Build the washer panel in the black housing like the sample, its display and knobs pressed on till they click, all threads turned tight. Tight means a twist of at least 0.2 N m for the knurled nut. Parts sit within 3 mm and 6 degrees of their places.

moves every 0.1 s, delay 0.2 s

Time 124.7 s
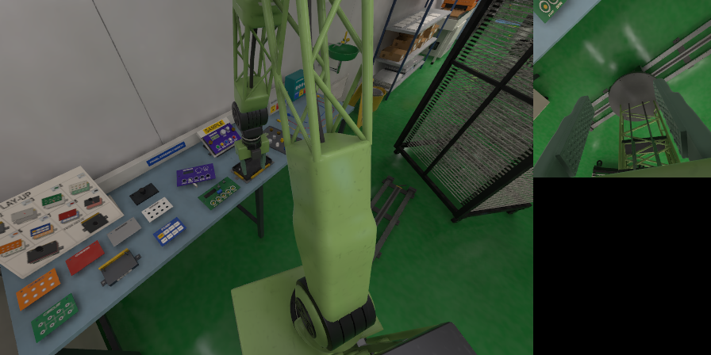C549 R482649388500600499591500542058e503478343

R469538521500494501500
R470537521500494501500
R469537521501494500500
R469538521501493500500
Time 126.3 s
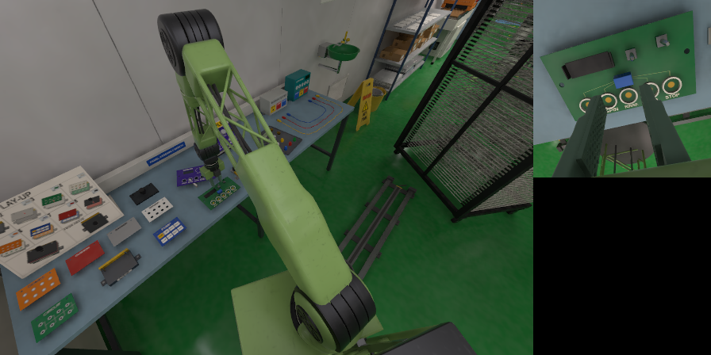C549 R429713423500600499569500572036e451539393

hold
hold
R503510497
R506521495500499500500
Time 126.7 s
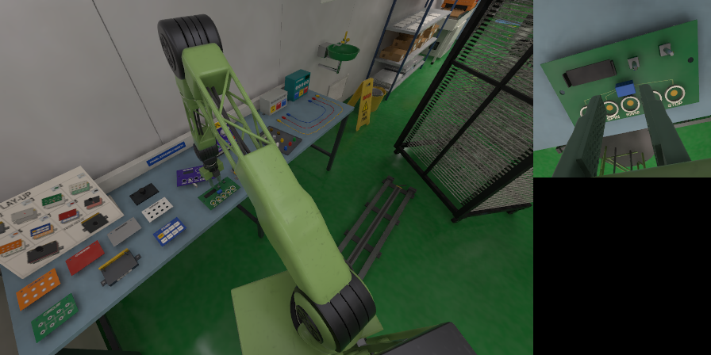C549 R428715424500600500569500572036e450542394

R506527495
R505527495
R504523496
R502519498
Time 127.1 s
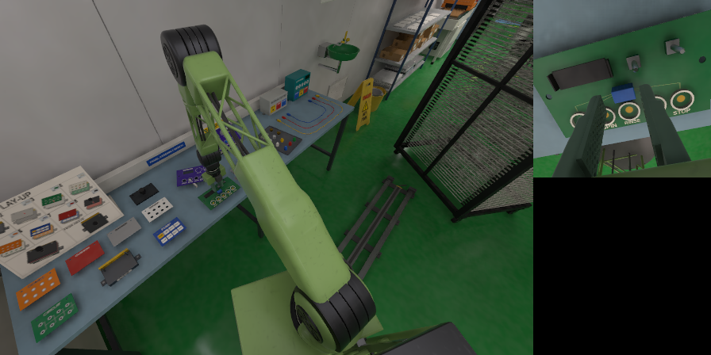C549 R430725422500600500568500573036e448550398

R500510500
R500503500
R500500500
R500500500501500500482
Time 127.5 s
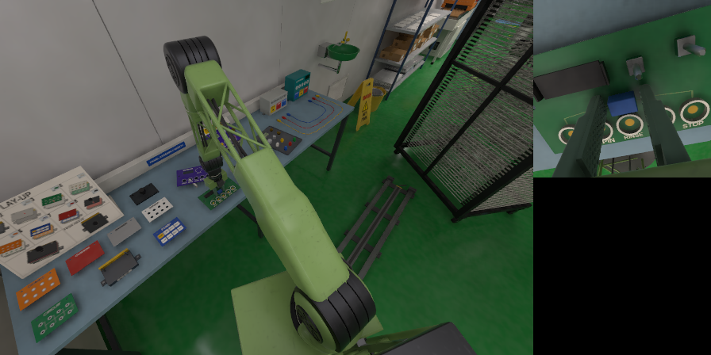C549 R431731422500600500568500573036e446554400

hold
hold
hold
hold
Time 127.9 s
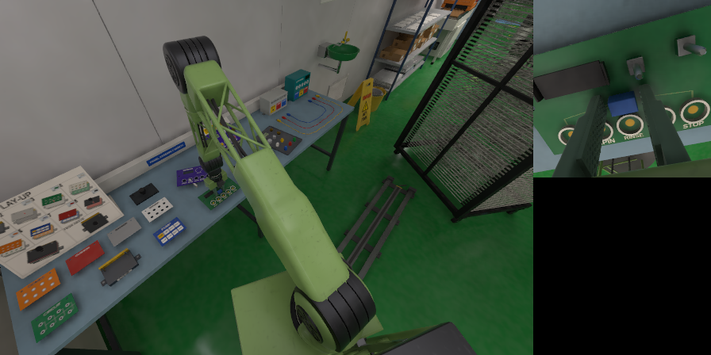C549 R431730422500600501568500573036e446554400

hold
hold
hold
R500500500499500500492
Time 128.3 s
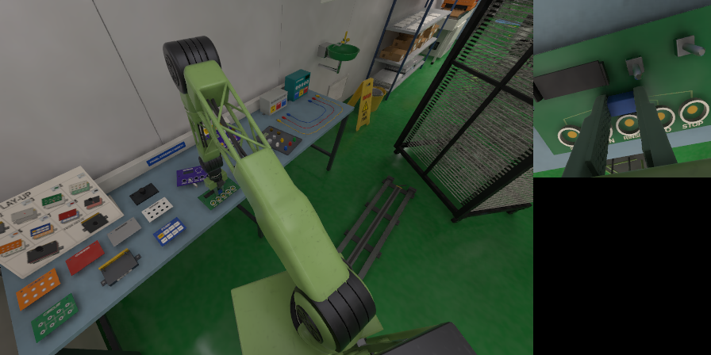C549 R431731422500600501568500573025e446554400

hold
hold
R500500500500500500500
hold
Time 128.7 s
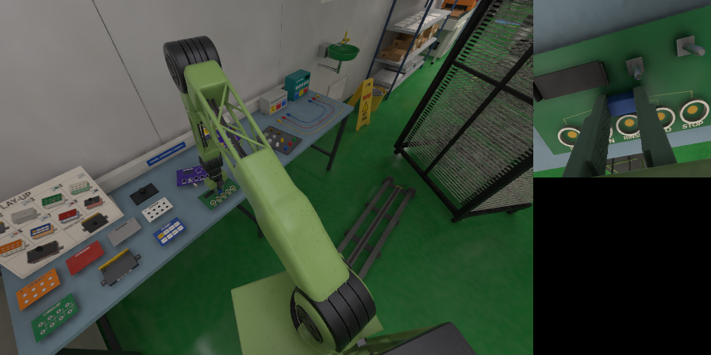C549 R431730422500600500568500573025e446554400

hold
hold
R500489500
R501478501
R509473508500501500500
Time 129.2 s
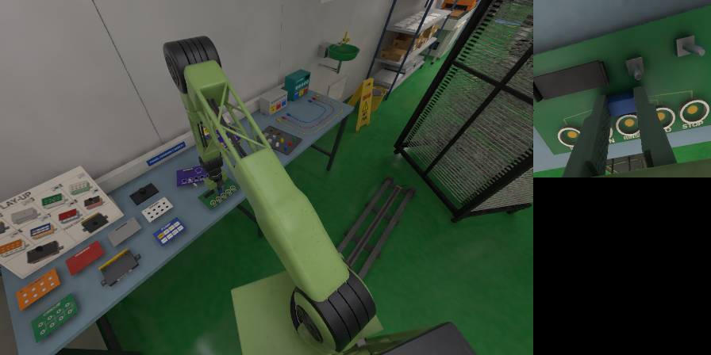C549 R431730422500600500568500573025e446554400

R518475518500503500500
R527485527500504500500
R532495532500505500500
R534501534500506500500
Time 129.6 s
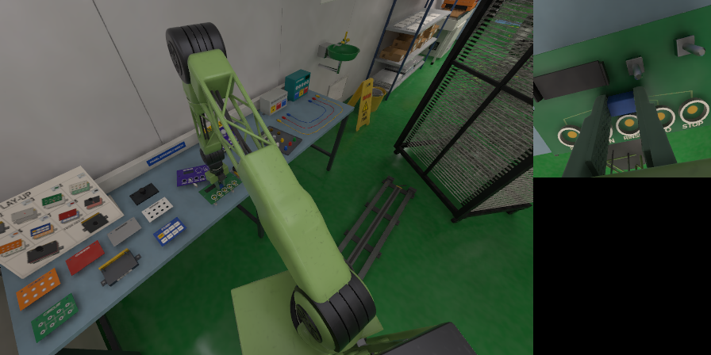C549 R436719427500600500570500571025e456545400

R535500535500506500500
R535500534500505500500
R534502534501505500500
R533502533501505499500
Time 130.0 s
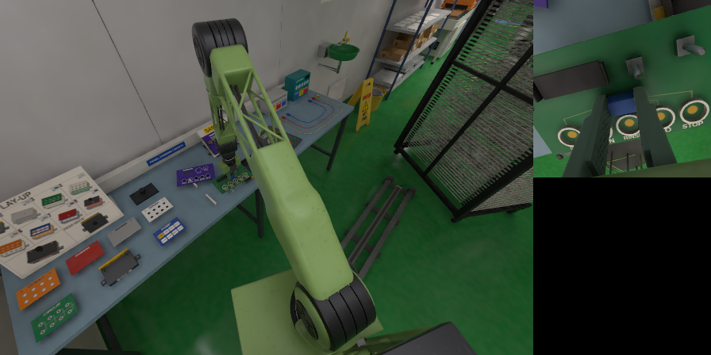C549 R452719442500600500576501565025e470547409

R531501531500505499500
R524502524500504500500
R517501516500503500500
R509500508
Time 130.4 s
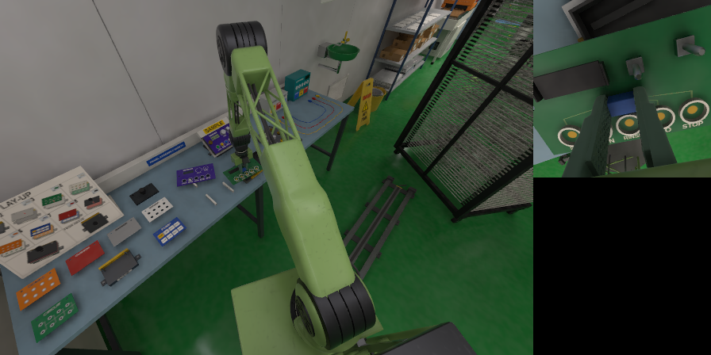C549 R464720455500600500580500559025e480549415

hold
R499500500501500500500
R499499500
hold
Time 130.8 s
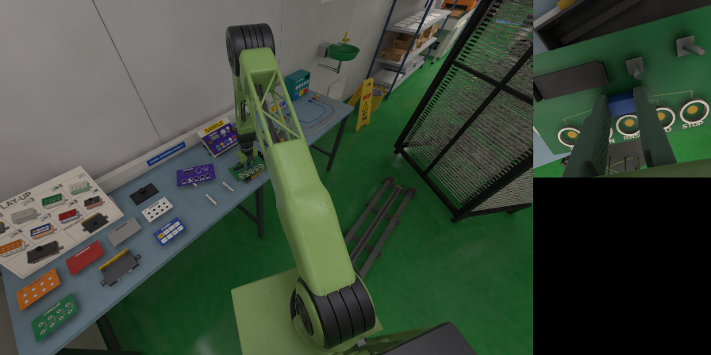C549 R469721460500600500582500557025e484551417

R500499502
R503500509500496500500
R507501518500493500500
R510502525500491500500
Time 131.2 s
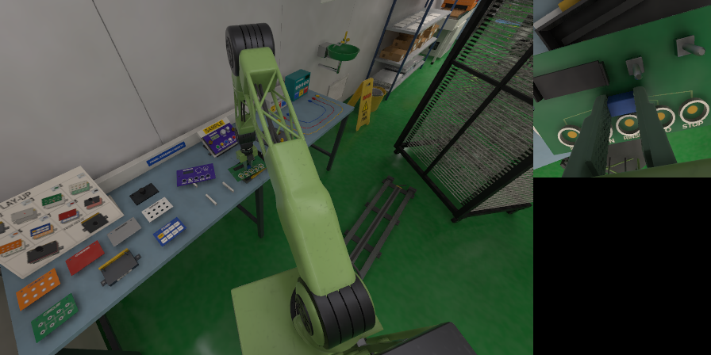C549 R469720460500600501582500557025e484550417

R510502529500489501500
R509502526500490501500
R507502519500492500500
R504500510
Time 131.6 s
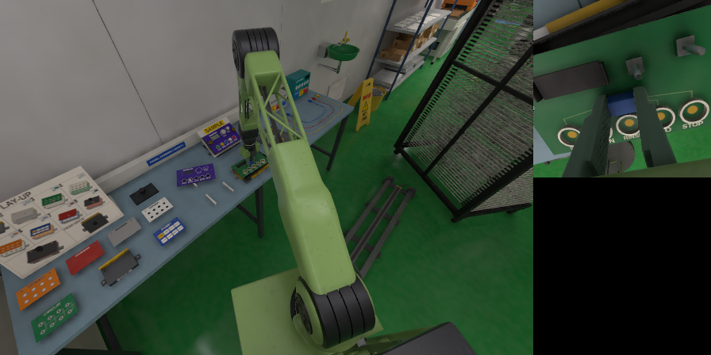C549 R473721472499600500572501569025e489555421

hold
hold
hold
R499505500501500500500
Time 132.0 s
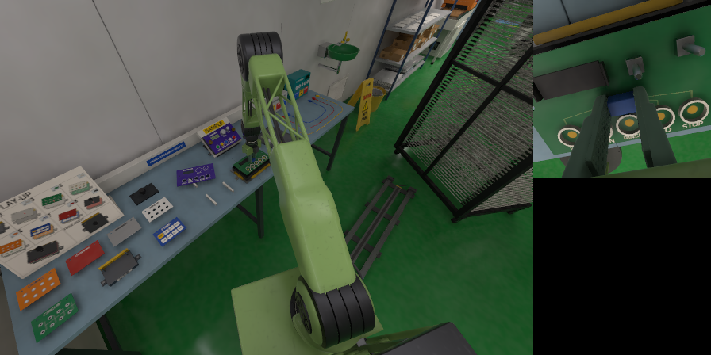C549 R475722475499600500568500573025e491557422

R498511500
R498514500
R500515500
R500515500
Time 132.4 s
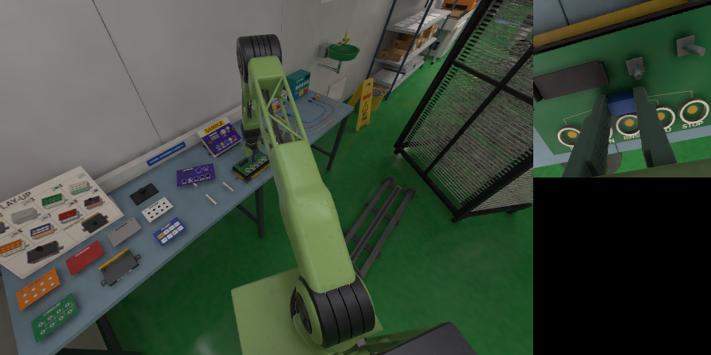C549 R474725475499600501568500573025e490558423

R501520500
R501521500
hold
hold
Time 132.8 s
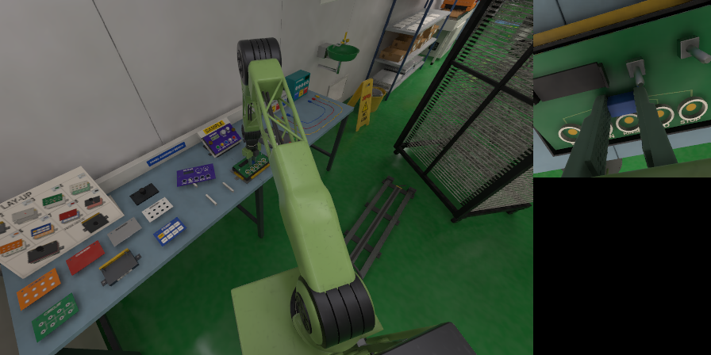C549 R474729476499600501568500573025e490561425

hold
hold
R500499501
R500499501501500500510
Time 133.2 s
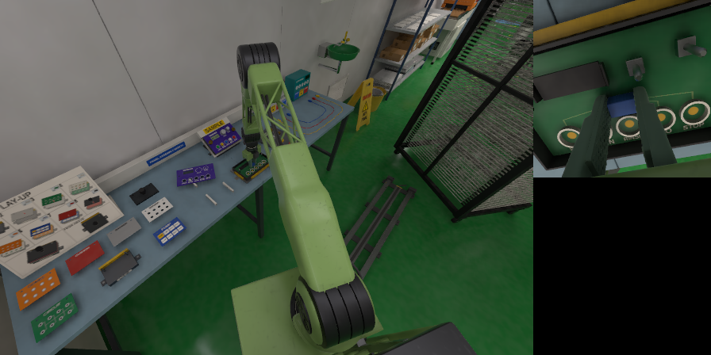C549 R474731475500600500568500573025e489564425

R500500501500500500509
R500500500
hold
R500496500
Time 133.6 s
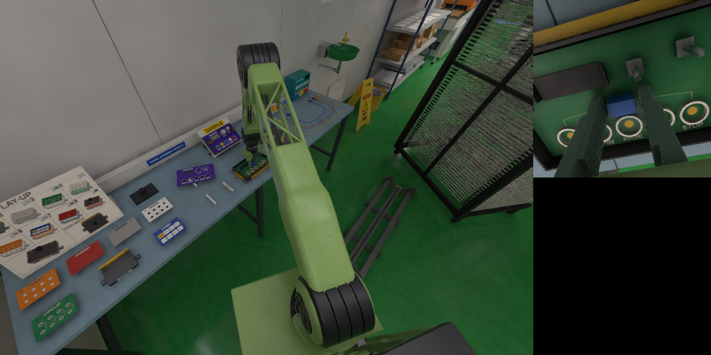C549 R474731476499600501568500573034e489564426

R500489500
R500482500
R500478500
R500478500
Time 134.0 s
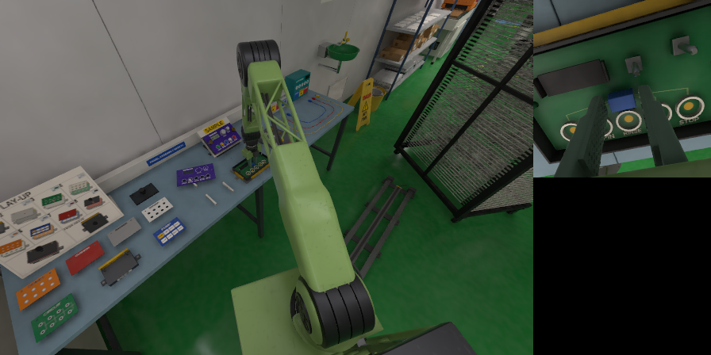C549 R474728476499600501568500573034e489562425

R500482499
R500490499
R500496500
hold
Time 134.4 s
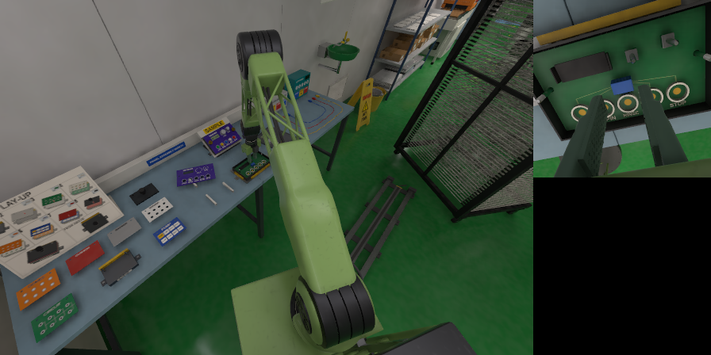C549 R474719476499600501568500573034e490555422

hold
B500499500
B503494498
B507488496
B508486496
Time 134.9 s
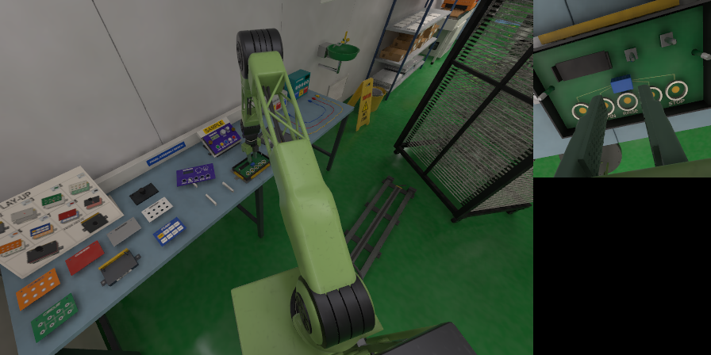C549 R474719476499600501568500573034e490554421

hold
hold
hold
hold
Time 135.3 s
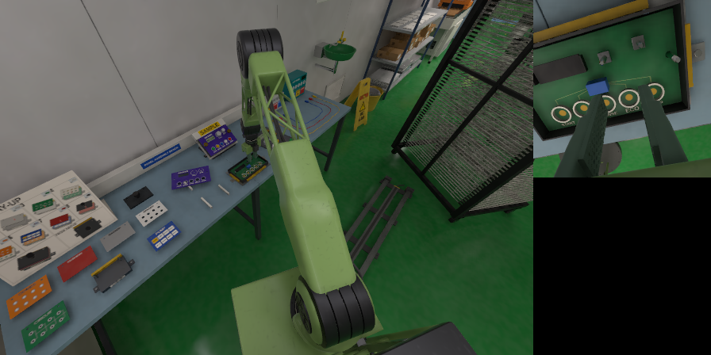C549 R474719475499600501568500573034e490554421

hold
hold
R500500501500501500507
R501500507500504500500
R503500514500508500500
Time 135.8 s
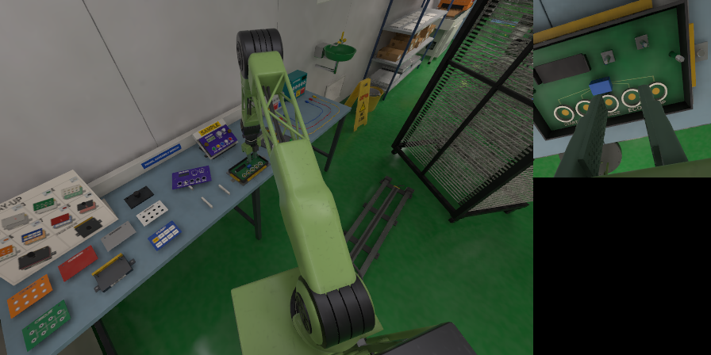C549 R474719476499600501568500573034e490554421

R504501522500512500500
R505501527500516500500
R505501529500517500500
R505501530500517500500
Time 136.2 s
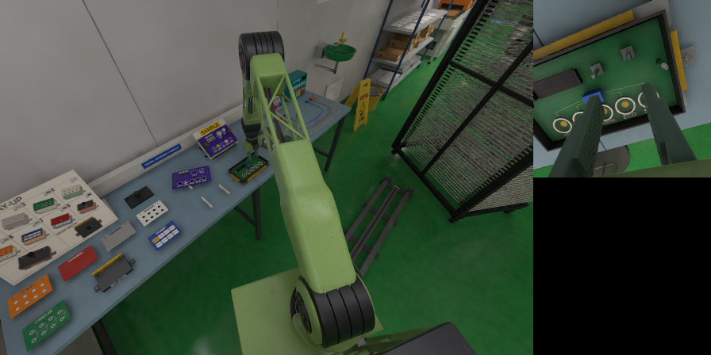C549 R475719481500600501576500565041e492557423

R505500531500518500500
R506500530500518500500
R506501530500517500500
R505501530501517500500
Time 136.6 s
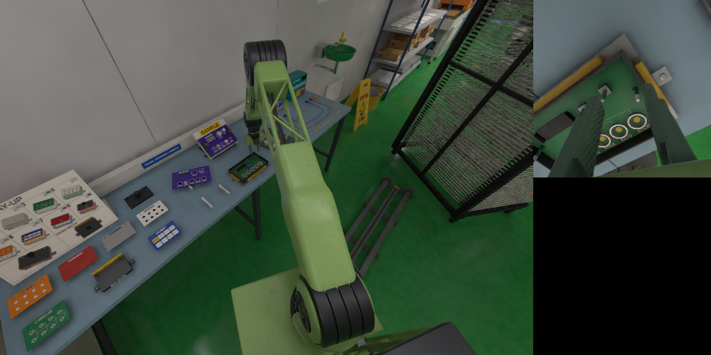C549 R477719495500600500591500542041e495563427

R505501530501518500500
R505501530500518500500
R506501531500517500500
R506501530500517500500
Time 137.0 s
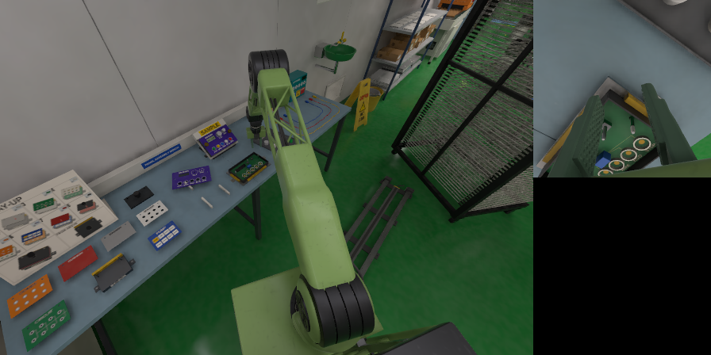C549 R480720508500600500599500516041e498571431

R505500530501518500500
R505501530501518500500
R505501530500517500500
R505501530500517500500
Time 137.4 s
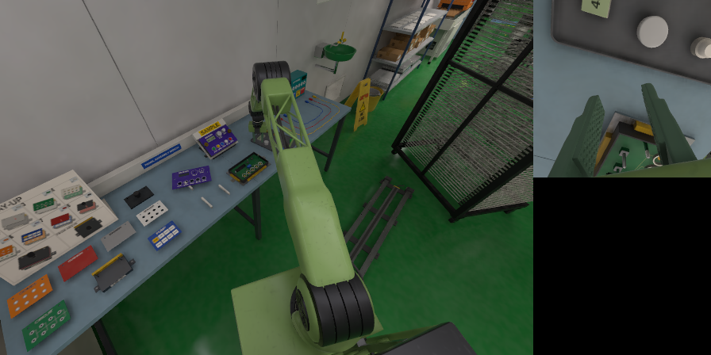C549 R482720521500600500599500488041e500582435

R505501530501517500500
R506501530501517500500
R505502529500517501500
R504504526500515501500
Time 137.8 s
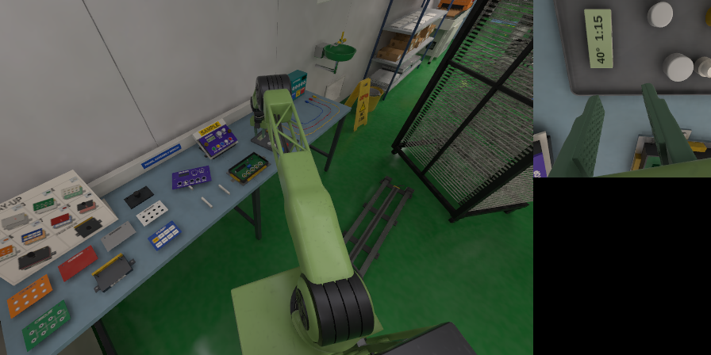C549 R485720535501600500593499462041e502594439

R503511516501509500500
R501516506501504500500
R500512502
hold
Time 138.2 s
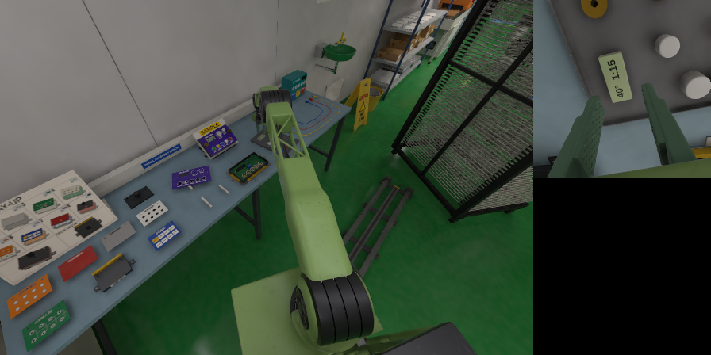C549 R487723546500600500582500443041e504612442

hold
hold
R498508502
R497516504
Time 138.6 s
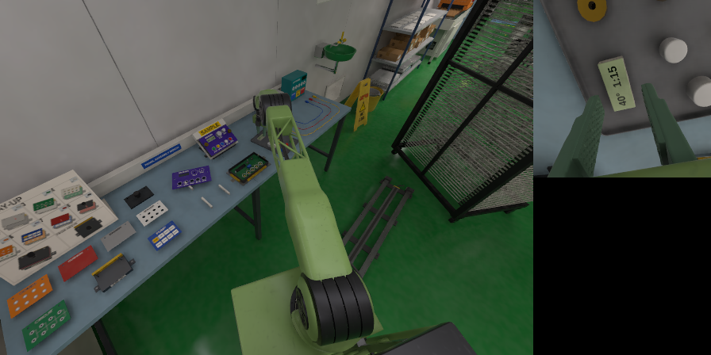C549 R487725546500600500582500442041e505613443

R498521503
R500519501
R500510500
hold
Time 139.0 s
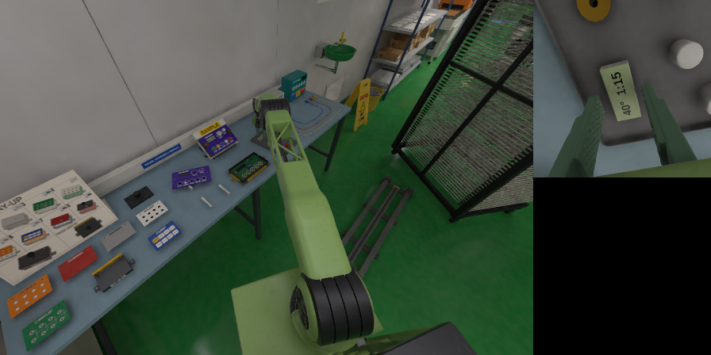C549 R486731547500600500582500443041e504620443

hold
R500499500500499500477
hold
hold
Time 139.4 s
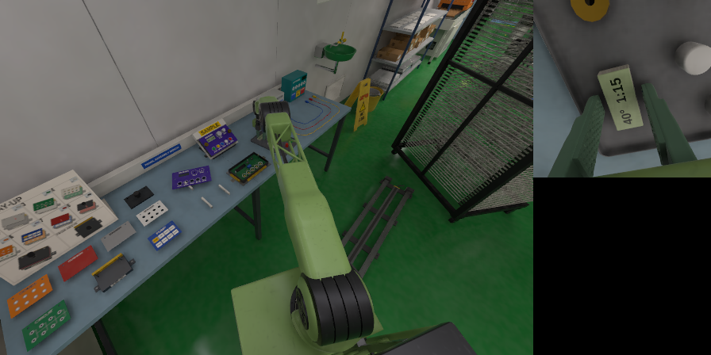C549 R486734547500600500582500443041e504622444

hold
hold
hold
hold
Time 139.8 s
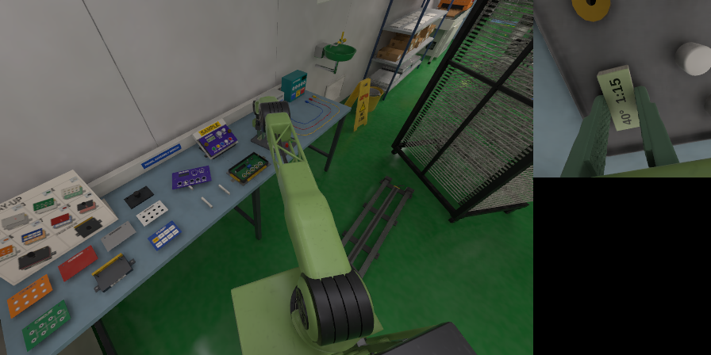C549 R486734547500600500582500443027e504622443

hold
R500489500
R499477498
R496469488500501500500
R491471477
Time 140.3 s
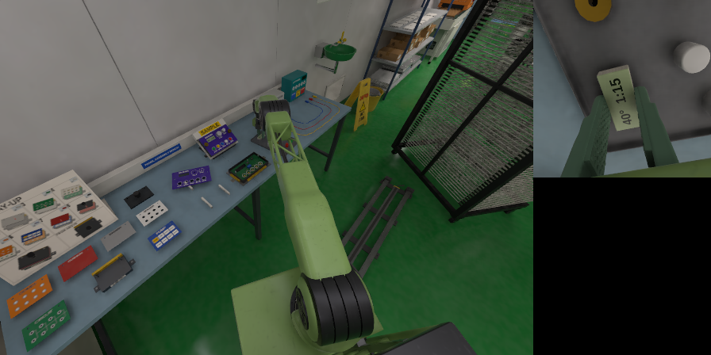C549 R486731547500600500582500443027e504620443

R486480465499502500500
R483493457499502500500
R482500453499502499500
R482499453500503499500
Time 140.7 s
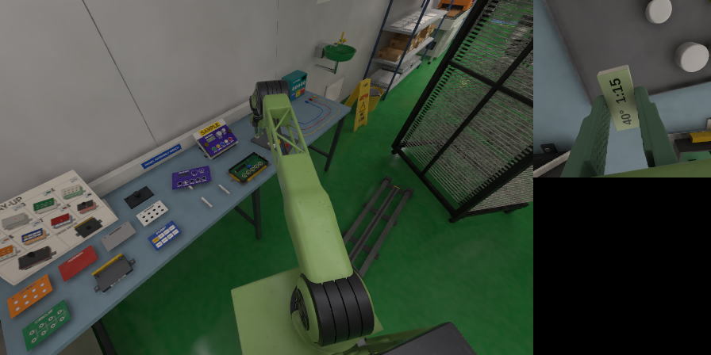C549 R481721535500600500581500441027e501598440

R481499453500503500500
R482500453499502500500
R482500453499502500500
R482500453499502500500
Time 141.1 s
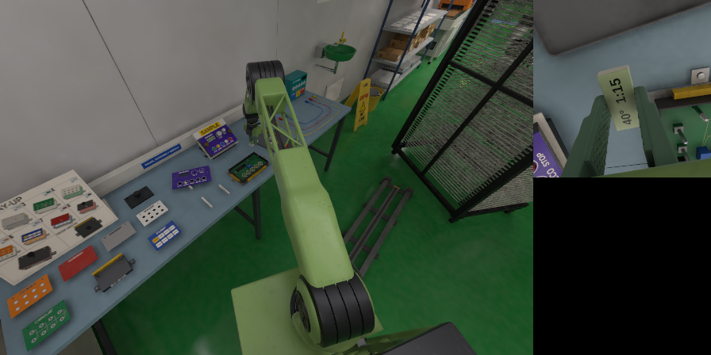C549 R472721511500600501578500438027e493576431

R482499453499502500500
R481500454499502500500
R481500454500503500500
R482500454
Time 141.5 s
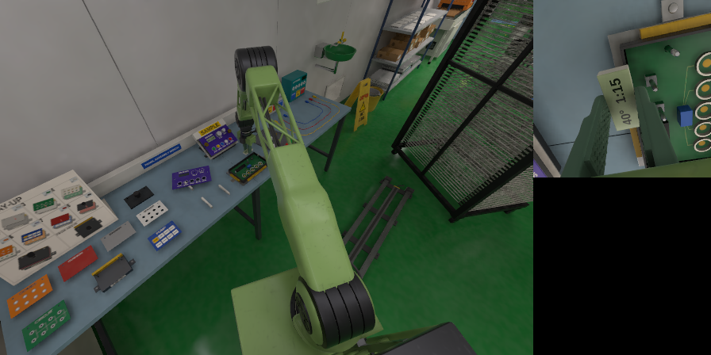C549 R464721490500600500576500435027e485565425

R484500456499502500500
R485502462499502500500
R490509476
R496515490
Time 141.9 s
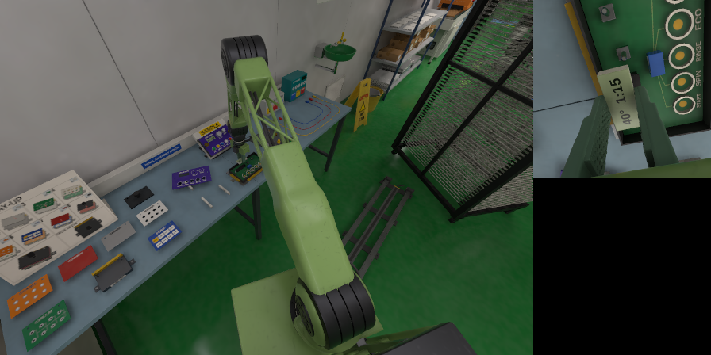C549 R457721473500600500574500433027e479558419

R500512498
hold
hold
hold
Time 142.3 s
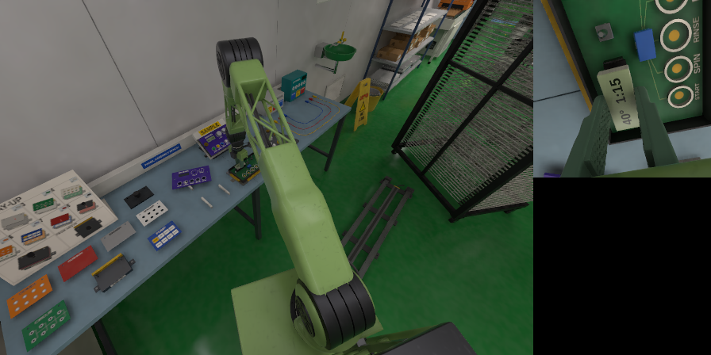C549 R456726468500600500574500433027e475559418

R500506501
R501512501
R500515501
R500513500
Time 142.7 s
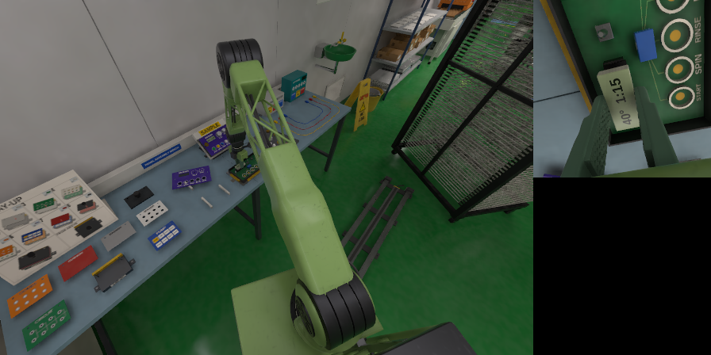C549 R456727469500600500574500433027e475560419

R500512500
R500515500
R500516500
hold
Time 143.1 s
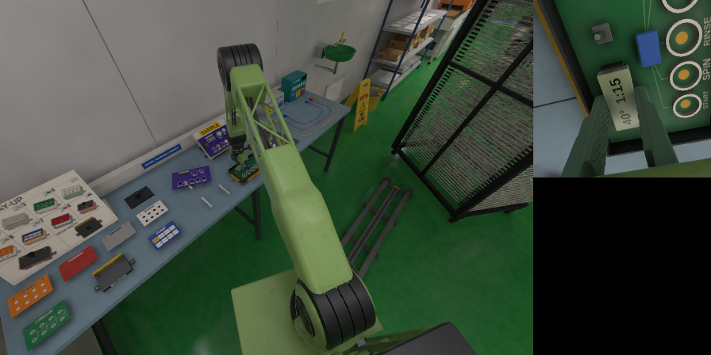C549 R455730469500600500574500433027e475564421

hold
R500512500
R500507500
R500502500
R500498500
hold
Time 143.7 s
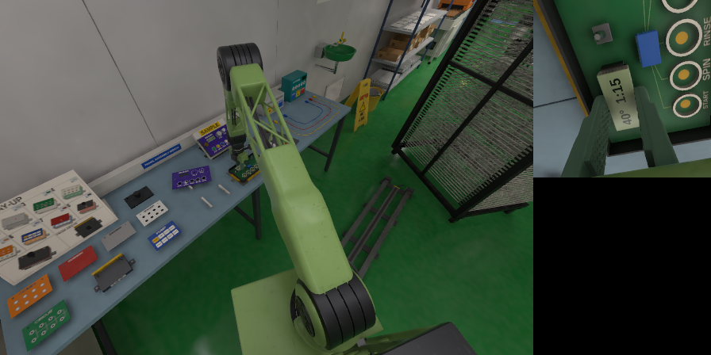C549 R456730469500600500574500433027e475563421

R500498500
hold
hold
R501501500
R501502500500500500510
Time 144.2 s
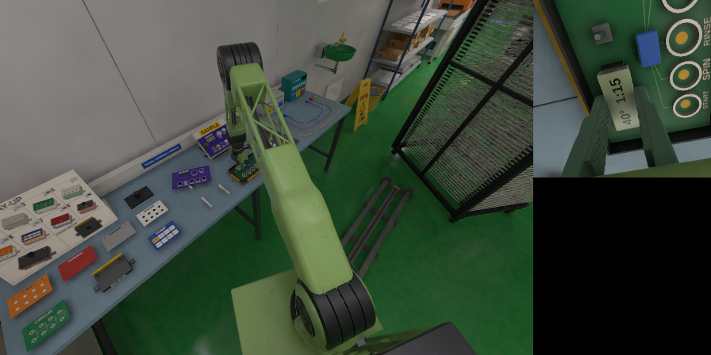C549 R456729469500600500574500433027e475563420

R500502500500500500509
hold
hold
R500498500
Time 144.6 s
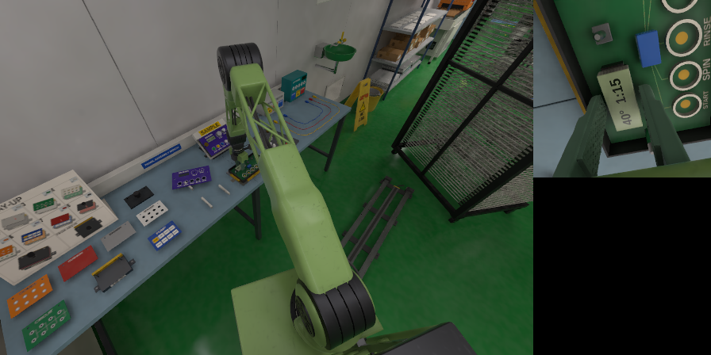C549 R456730469500600500574500433036e475563420

R502488501
R505479504500500500495
R518480513
R532487524500499500500
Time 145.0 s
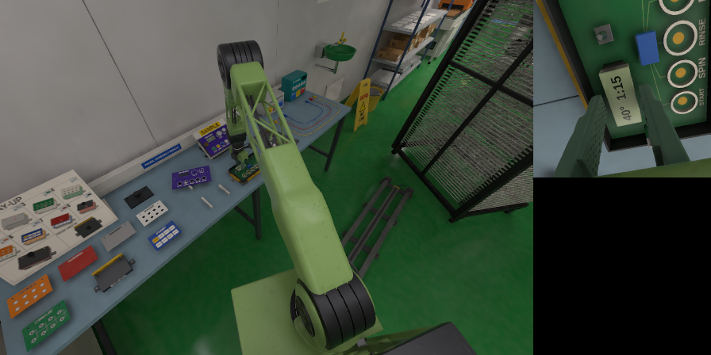C549 R456727469500600500574500433033e476562420

R540495529500498500500
R541499530500497500500
R541500531
R542500531500498500500
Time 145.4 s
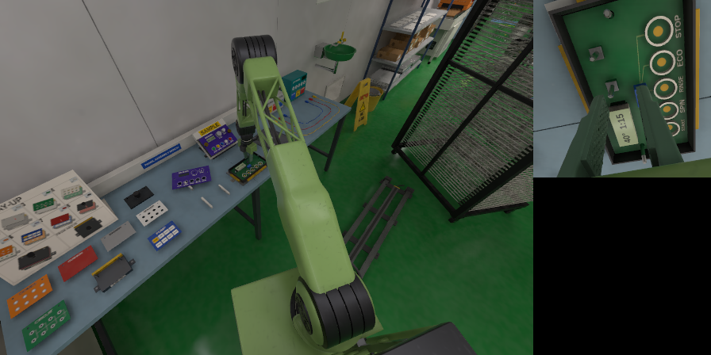C549 R473722481500600500576500435031e490560424

R542500531500498500500
R541501532501498500500
R541501531501498500500
R542500531500498500500
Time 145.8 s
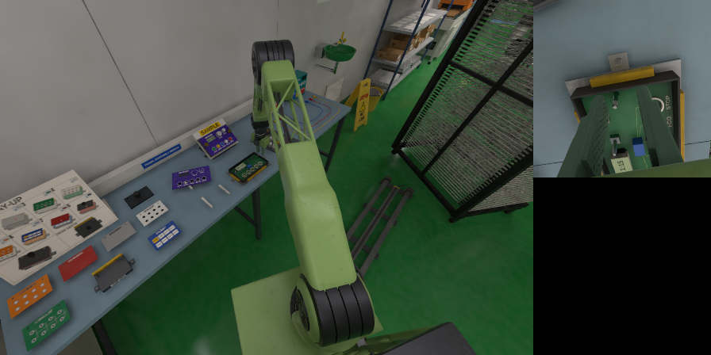C549 R491722495500600500578500437031e504564429

R542500531500498500500
R542501531500498499500
R541500531501498499500
R541499531501498500500
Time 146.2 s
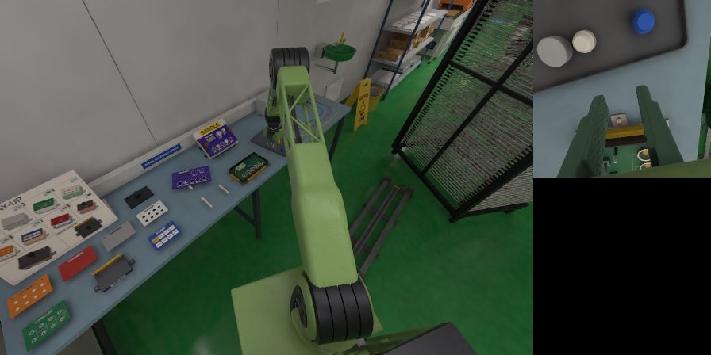C549 R508722507500600499579500439031e514569433

R540500529500498500500
R536502527500498500500
R523508518
R512514508
